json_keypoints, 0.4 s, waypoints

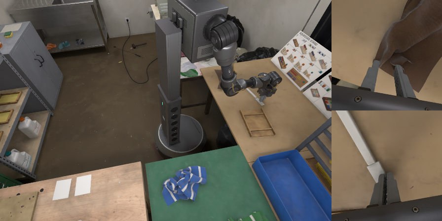R 502 -321 858, 0 0 -100, 98 -21 0, 4. L 470 61 906, 18 -4 -98, -97 16 -19, 30. Base. Camera -466 -911 1864, 21 60 -77, 93 -37 -4
{"right": {"points": [502.3, -321.1, 977.9, 490.4, -318.3, 857.9, 513.5, -323.2, 857.8]}, "left": {"points": [448.5, 66.3, 1023.6, 446.0, 65.2, 901.0, 494.6, 57.1, 910.4]}, "base": [0.0, 0.0, 0.000]}

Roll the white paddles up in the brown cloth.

{"right": {"points": [502.2, -358.6, 984.7, 488.6, -355.6, 864.8, 514.9, -361.1, 864.6]}, "left": {"points": [441.6, 74.1, 1024.0, 438.7, 66.0, 901.7, 487.7, 71.8, 910.4]}, "base": [0.2, 0.0, 0.000]}
